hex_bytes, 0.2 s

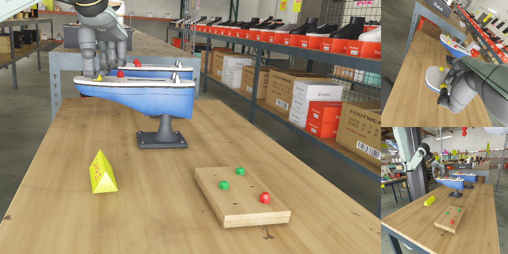R -195 136 776, 0 100 0, 21 0 98, 7, tips 22 38 129, 24 75 131, 8 52 90, -14 48 79. Base. Camera 297, 2 29 96, 100 -6 0

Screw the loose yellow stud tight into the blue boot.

8057FD8117FE7F7860FC28008138008017E0801800800800800800800800800800
